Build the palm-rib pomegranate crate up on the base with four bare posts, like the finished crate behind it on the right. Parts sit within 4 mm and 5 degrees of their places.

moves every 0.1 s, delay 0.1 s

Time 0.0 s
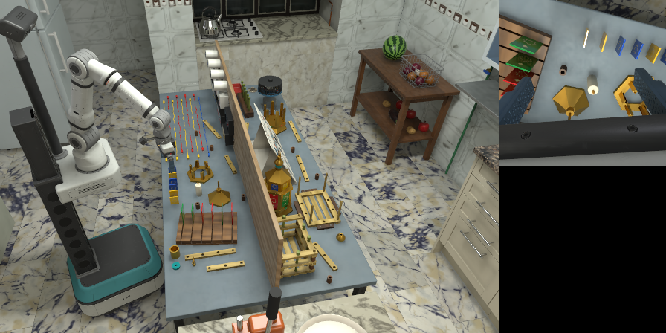C540 R406775590500600500451500587110e332669616

hold
R500497500
R500490500e500491500
R500482500e500482500
R500477500e500478500
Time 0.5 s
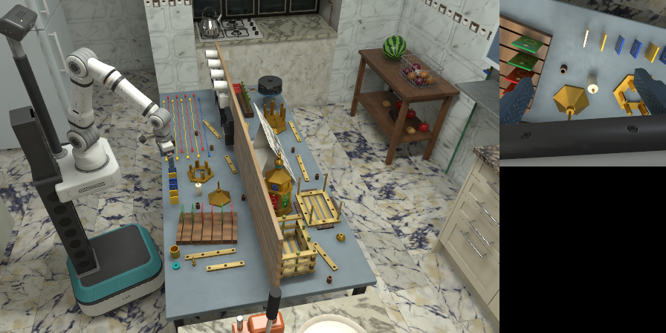C540 R406772590500600500451500587110e331667616

R500476500e499478501
R500477500e499478500
R500482500e502479499
R500491500e503487499
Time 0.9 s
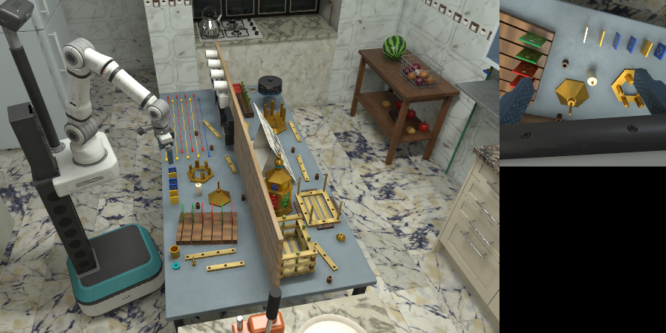C540 R406762590500600500451501587110e331658616

hold
hold
hold
hold
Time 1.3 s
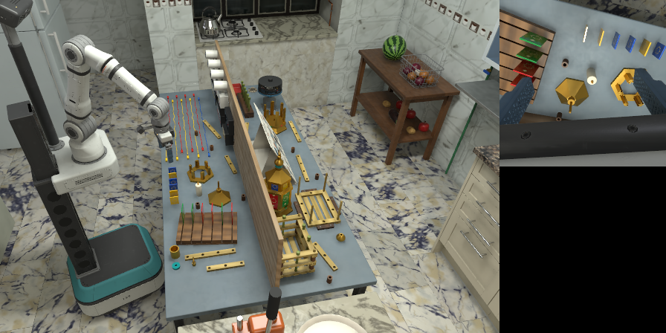C540 R406761590500600500451500587110e332655616

R506511500500499501460
R512524499499498502460
R520539498497494505460
R525549497494490508460
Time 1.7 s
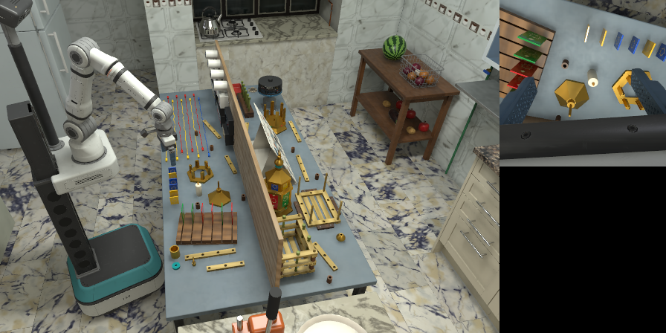C540 R410768590498600498449500586099e337656614

R527556497492487511460
R528557497491485512460
R528557496490484511465
R527557496490485510500
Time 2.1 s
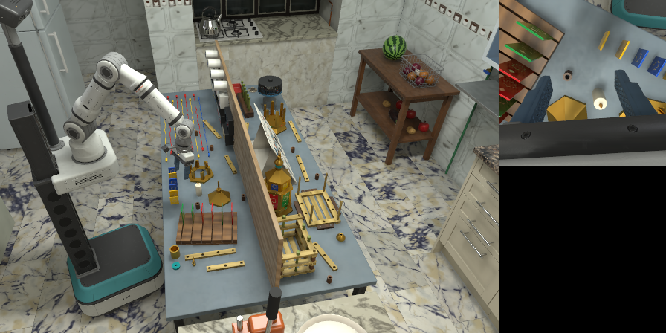C540 R422792588483597485433500574063e362670612

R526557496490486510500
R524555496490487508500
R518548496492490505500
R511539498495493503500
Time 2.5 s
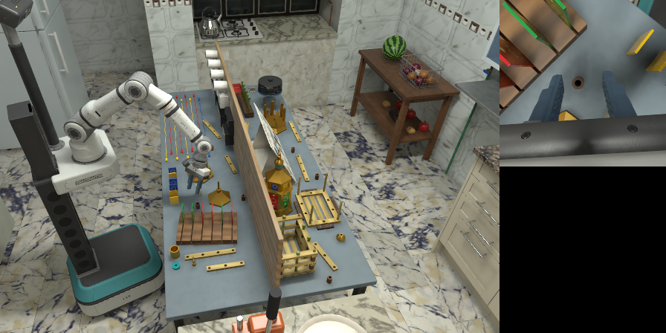C540 R434818587475590466419499558042e387696614

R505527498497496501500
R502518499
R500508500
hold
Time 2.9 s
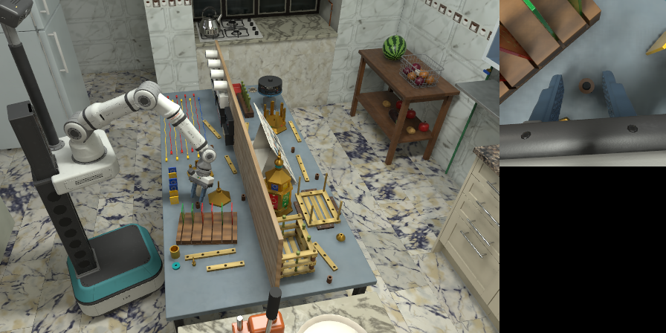C540 R435827586475589462417500555042e391703615

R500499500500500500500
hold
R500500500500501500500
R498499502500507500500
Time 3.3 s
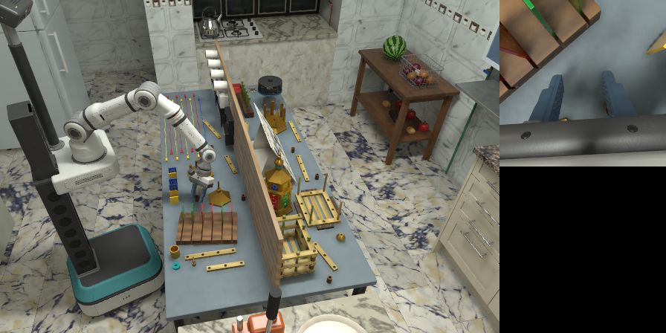C540 R435827586475589462417500555042e391703615

R496497503500514500500
R496496503500518500500
R496497502500520500500
R497498502500520500500
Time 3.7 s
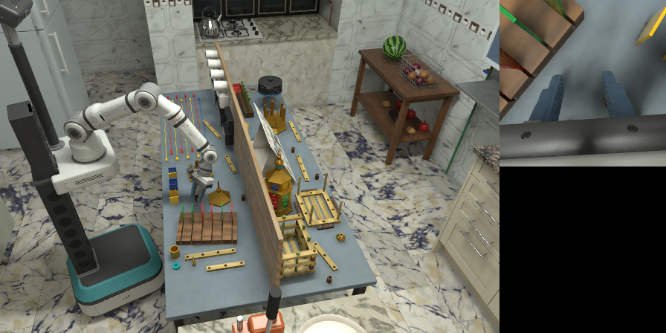C540 R434826587468589468430500572042e391704614

R498499503500519500500
R498499503500517500500
R498499503500516500500
R498499502500515500500
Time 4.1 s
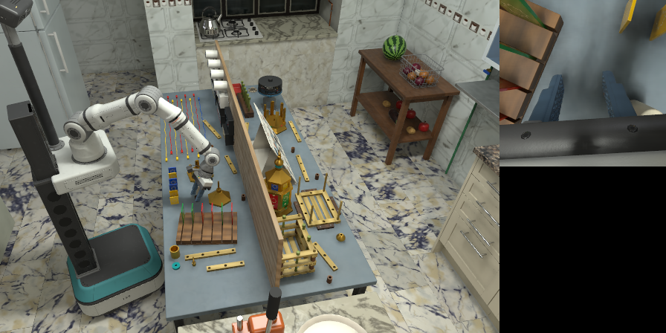C540 R433825588460589478452500588042e392707611

R498499502500514500500
R499499502500513500500
R499499502500512500500
R499499502500512500500
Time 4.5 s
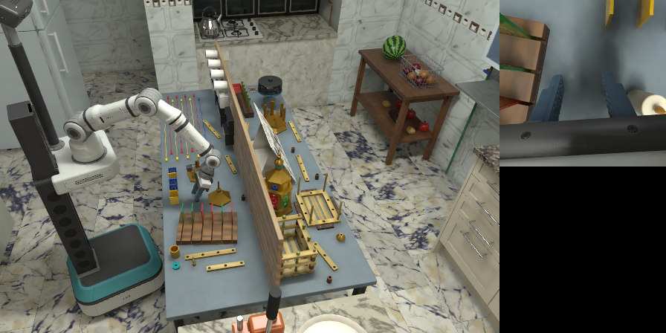C540 R432825589457589487471501596042e392708609

R499499502500512500500
R499500502500511500500
R499500502501511500500
R499499502501512500500
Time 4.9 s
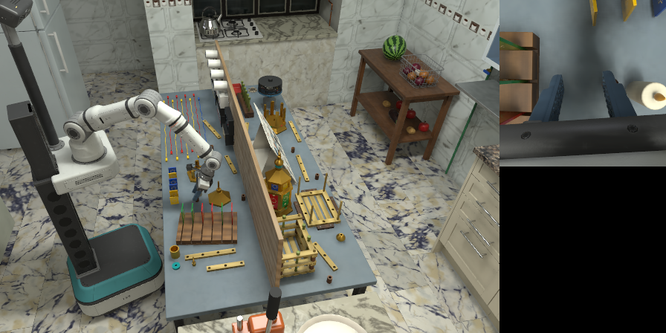C540 R432825590455589494488500599042e392709607

R499499503500512500500
R499500503500512500500
R500500503500512500500
R500500502500513500500
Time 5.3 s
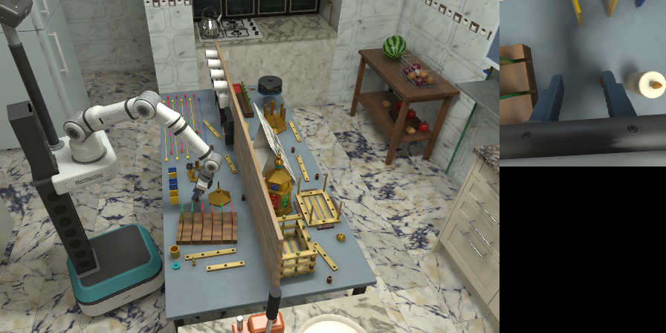C540 R431824592455589503506500600042e392709605

R500500503500513500500
R499500503500513500500
R500500504500514500500
R500500504500515500500
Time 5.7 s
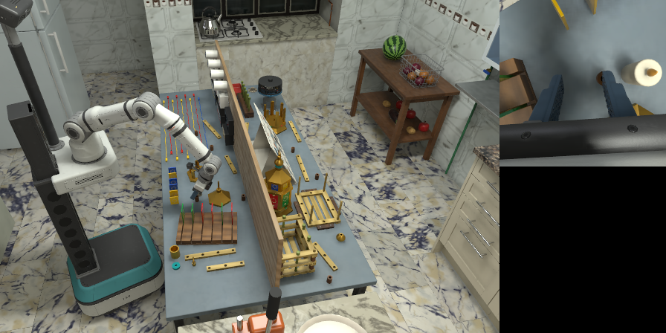C540 R431825593456589511526500597042e392709603

R500500503500515500500
R500500503500515500500
R500500504500516500500
R501501505500516500500
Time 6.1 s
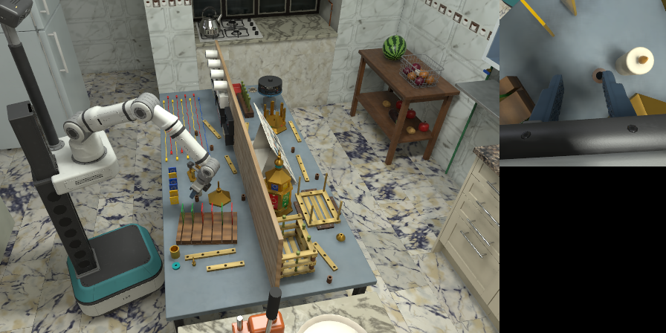C540 R431825594460589521547500588042e391709600

R501501504500516500500
R501501504500517500500
R501501505500518500500
R502501506500519500500
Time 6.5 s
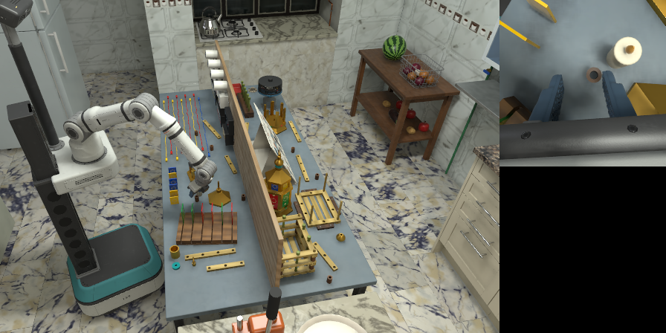C540 R432825596467589530568500574042e389708598

R503502507500519500500
R502503506501516500500
R502503505501511500500
R501501503500506500500
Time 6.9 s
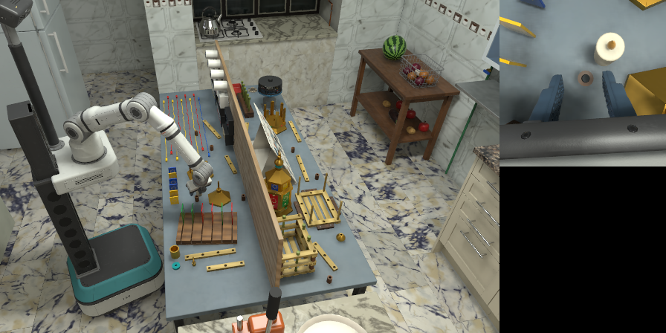C540 R433826599475589538584500554042e388706596

R500500502
hold
hold
R499508501
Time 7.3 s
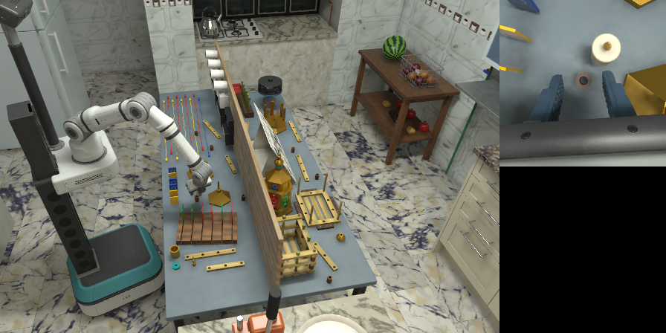C540 R433827600476589539586500552042e388706596

R498517502
R499523502
R500523502
R499519501
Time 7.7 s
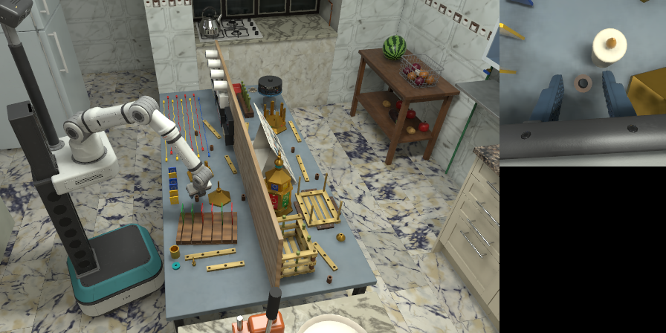C540 R433834600476589539586500552042e390710596

R499513500
R500507499
R500502500
hold
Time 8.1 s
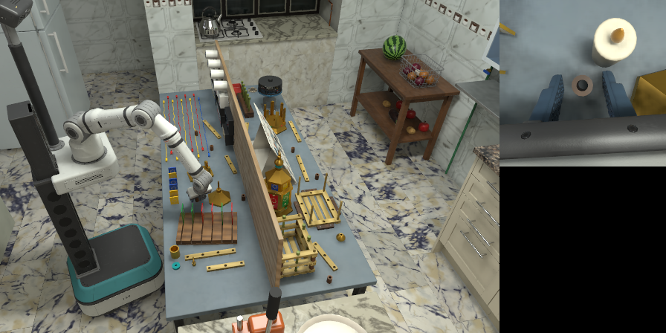C540 R432839601476589539586500552042e392714596

R500499500500499500470
hold
R500500500500500500500
hold
hold
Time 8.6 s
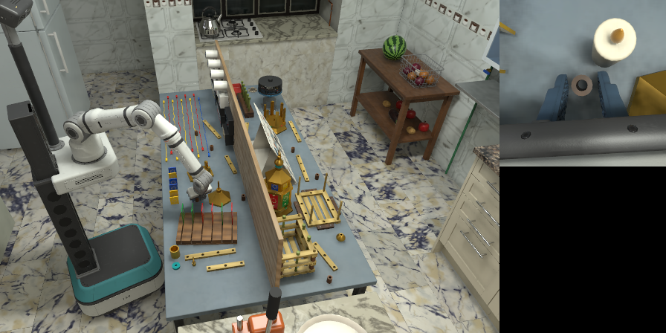C540 R433839601476589539585500552027e392715596

hold
hold
hold
R500488500500500500490
R499475499
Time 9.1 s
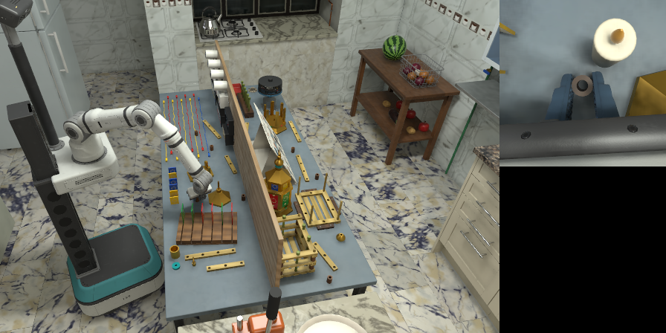C540 R432839601476589539585500552020e392715596

R498464497499499499500
R496457496497499498500
R494448499494498496500
R492441503492496495500
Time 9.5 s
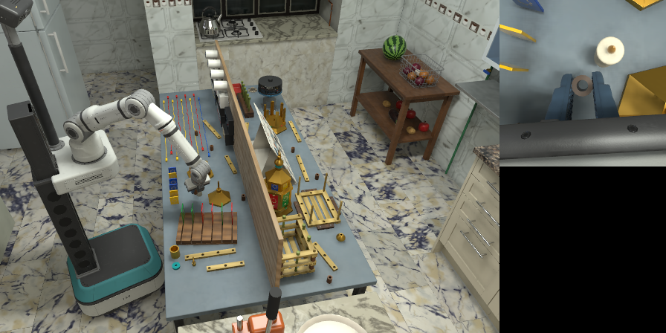C540 R431822599478591536585500553020e387703597

R490438509490495494500
R490438514489495494500
R490438517489495493500
R490439518490495493500
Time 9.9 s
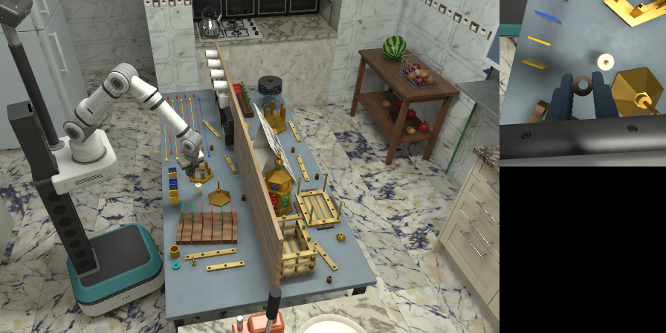C540 R427796604486597520581500559020e372679607

R490439518490495493500
R490439519490495492500
R490439520490495492500
R490440519491496492500
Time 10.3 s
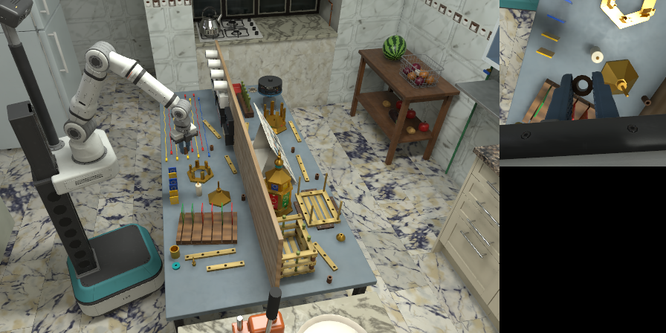C540 R422769612497600504576500565020e350662618

R491441519492496493500
R491444518493496494500
R492451516494497496500
R494461513496498497500
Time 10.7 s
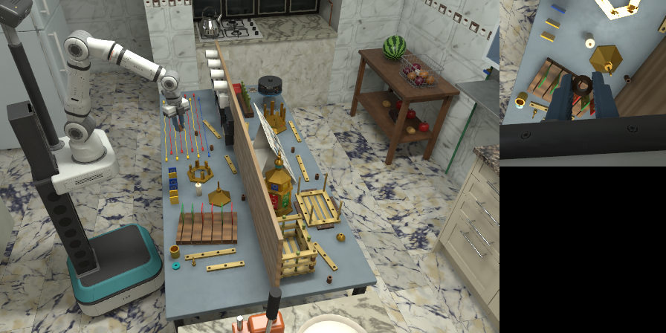C540 R418745620508599492572500569020e330653625

R496473510
R497483506
R499492503
hold
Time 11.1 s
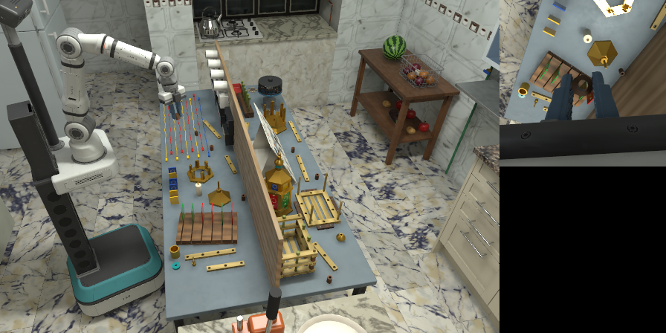C540 R416734624510599490572500570020e322652626

R500500500
hold
hold
B501500504
B503500511
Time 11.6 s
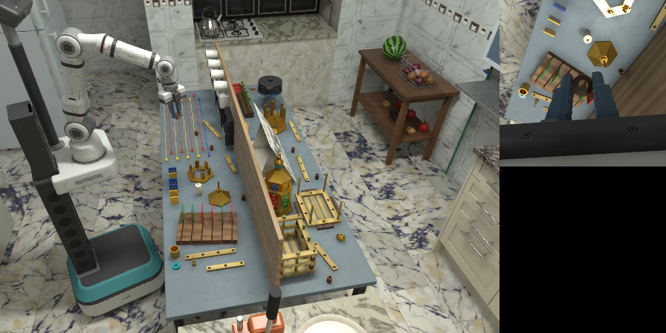C540 R416734624510599490572500570020e322652626

B504500521
R501500501 B506500532
B508501543
R500500501 B510501554
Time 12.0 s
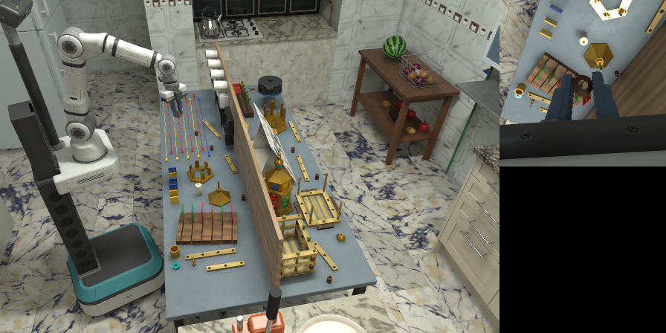C540 R418734630510599491569500573020e323652629

B512501563
R500500501 B514502571
B515502580
R500500501 B516503587
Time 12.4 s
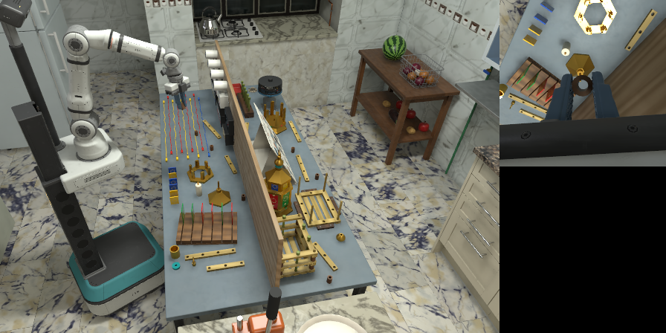C540 R419734647511599492560500580020e326652635

B516504594
B518505599
R499500501 B520507603
B520507603
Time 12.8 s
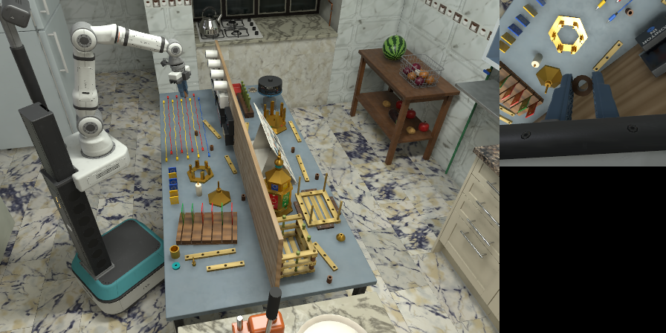C540 R417734676512599494542500591020e328652645

B519506604
B521510602
B523514593
B520509588
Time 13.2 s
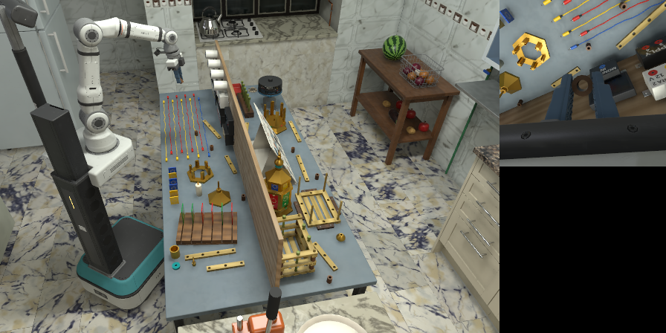C540 R405734712513599499516499599020e327652659

B518509588
B521516575
B518515574
B515512573
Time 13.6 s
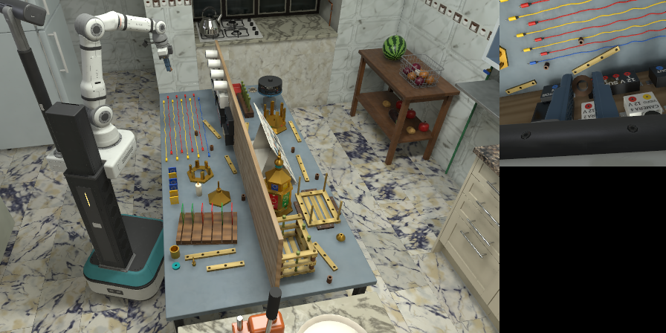C540 R384734745513599502489500599020e323651673

B516517567
B516520560
R494501505 B512517559
B510518558
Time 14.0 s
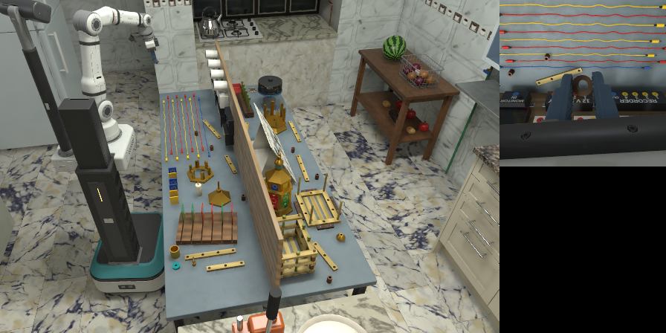C540 R361734769513599504469500595020e318652684

B510523544
B508523540
B505522536
B504524530
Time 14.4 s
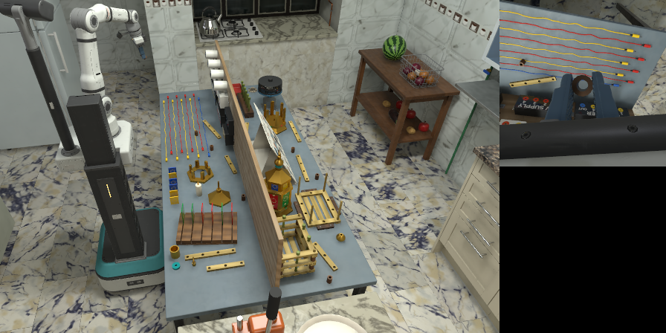C540 R342734781513599506454501589020e314652690

R500500500 B504525520
B502525518
B501525513
B502526508
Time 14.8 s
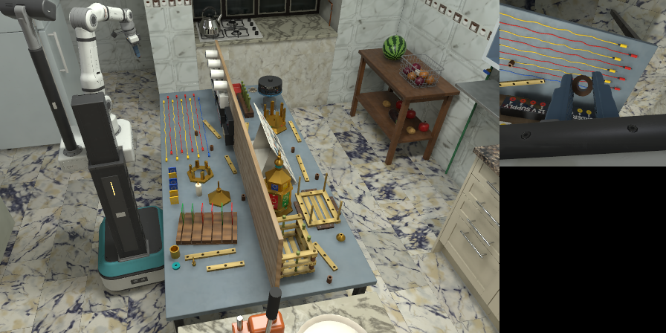C540 R336734784512599507449500586020e312652693

B504526507
R499500501 B508526503
B512526497
B517525489
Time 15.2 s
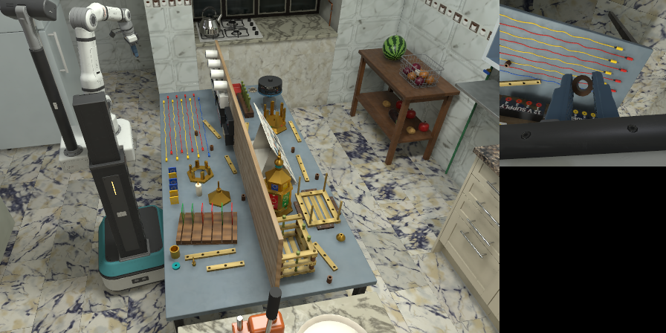C540 R332734786512599507446500584020e310652694

B520525483
B522524481
R501500500 B525524480
B529524479
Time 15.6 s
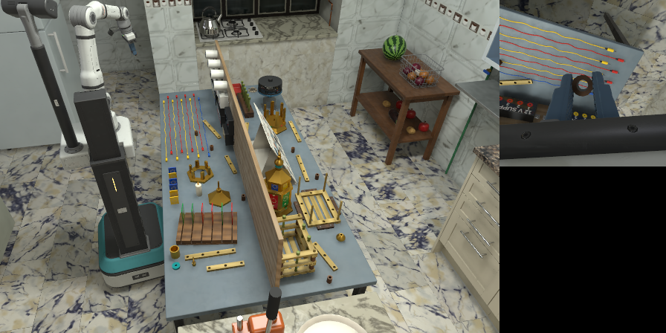C540 R328734793512599507445500584020e308652701

B532523478
B535523477
B538522476
B541521475
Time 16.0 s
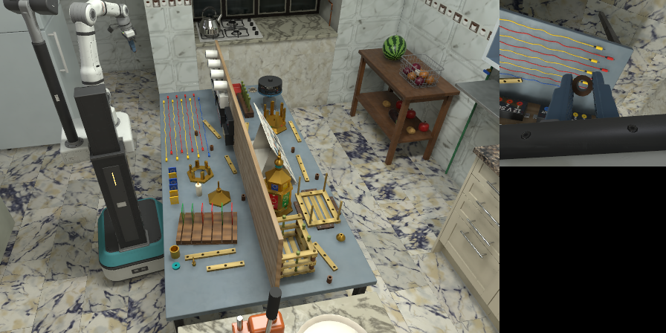C540 R325734805511599508445500584020e304652713

B543520473
B545519472
B547518470
B549517469
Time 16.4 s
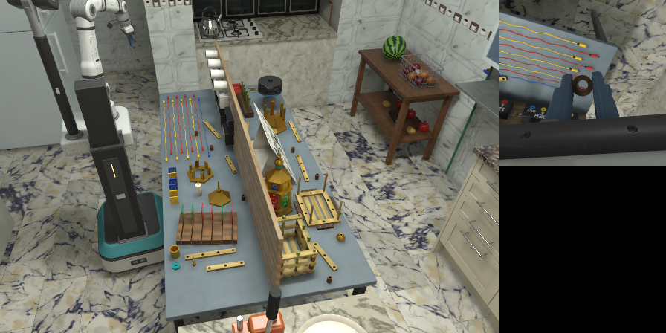C540 R319734821512599508445500584020e298652729

B551516467
B553515465
R501500500 B554513464
B554512463
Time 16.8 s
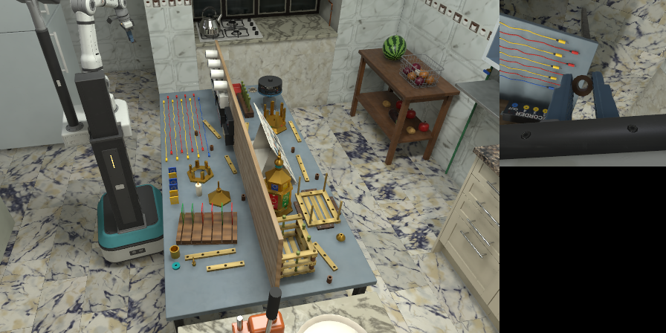C540 R313734841512599508445500584020e292652749

B555510463
B556509463
B556507463
B556506463
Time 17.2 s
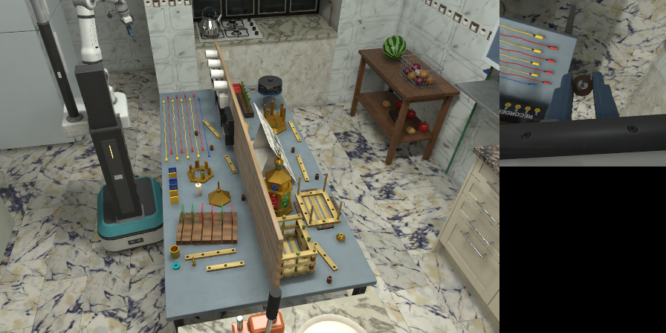C540 R307734863512599507446500584020e285652771

B556504463
B556503464
B556502466
B555501469
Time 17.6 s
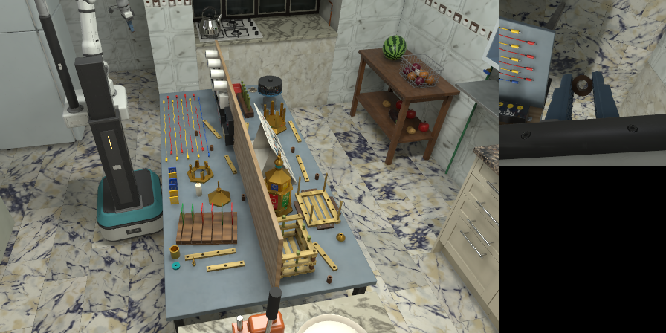C540 R303734885512599507448500586020e279652793

B553500471
B552499473
B551498475
B550497478
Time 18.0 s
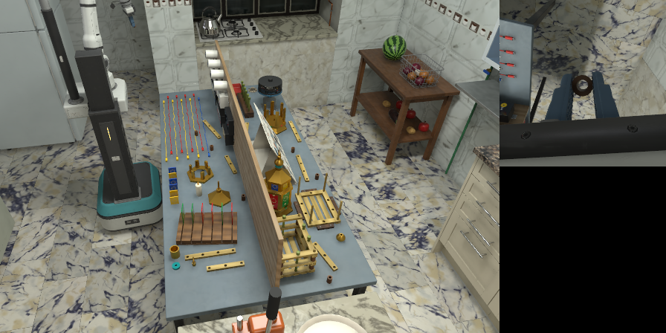C540 R300734906512599507451500587020e274652816

B548497481
B546496484
R499500500 B544496487
B542496490
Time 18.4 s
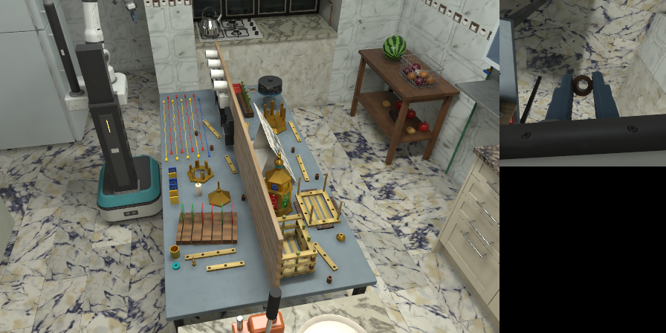C540 R299734926512599506453500588020e269652836

R500500500 B539496493
B536495496
B534495500
B532495504
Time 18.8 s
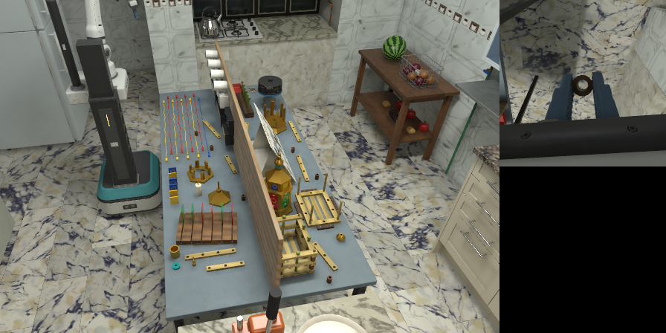C540 R299734941512599506456500590020e267652852

B529495507
B525495509
B522495510
B518495511
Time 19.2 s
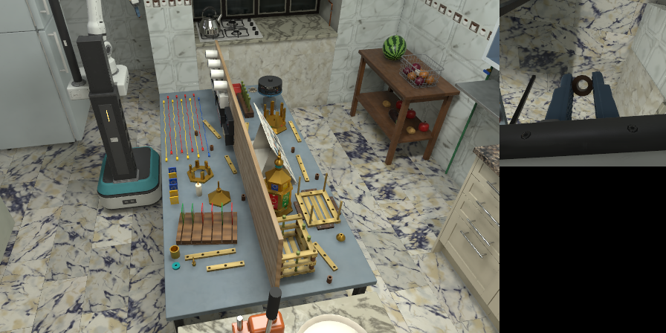C540 R299734953512599506458500591020e265652865

B515496510
B512496510
B509496510
B506496509
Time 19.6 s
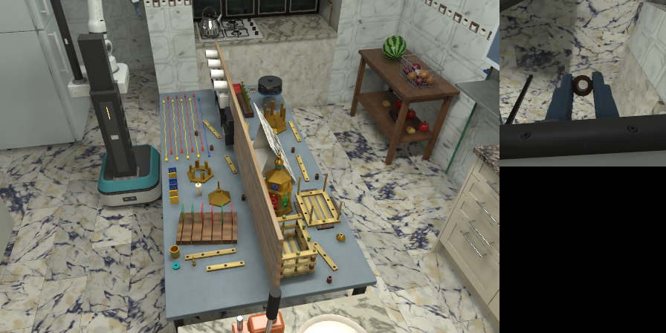C540 R297734960513599506458500591020e264652871

hold
hold
hold
hold
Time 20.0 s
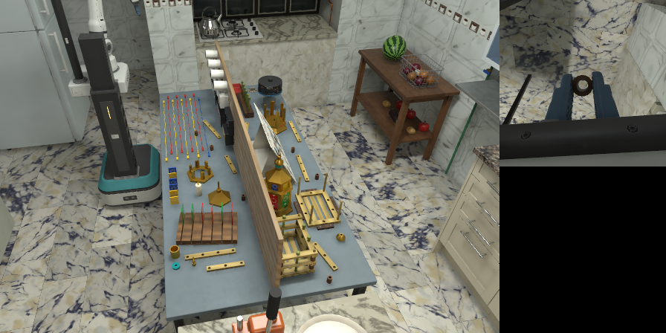C540 R296734962512599506457500590020e263652873

hold
B500500499
B502500496
B506500490
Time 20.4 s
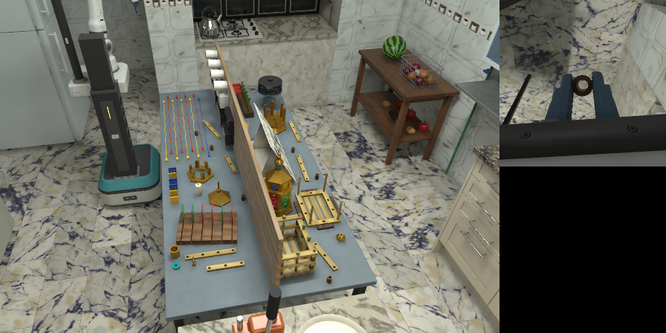C540 R296734962512599506457500590020e263652873

B511500481
B515500471
R501500500 B518500463
B522499456
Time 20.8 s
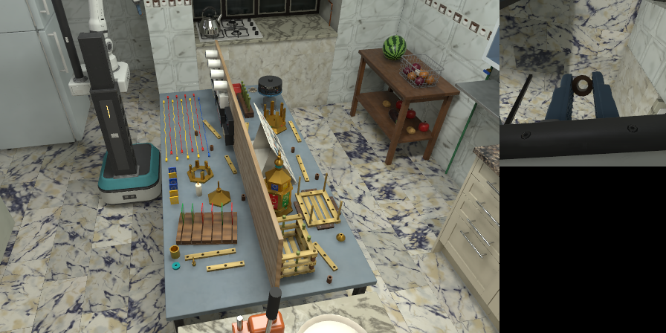C540 R300734964513599506460500592020e264652877

B526498449
B530498445
R501501501 B533498439
B537497431
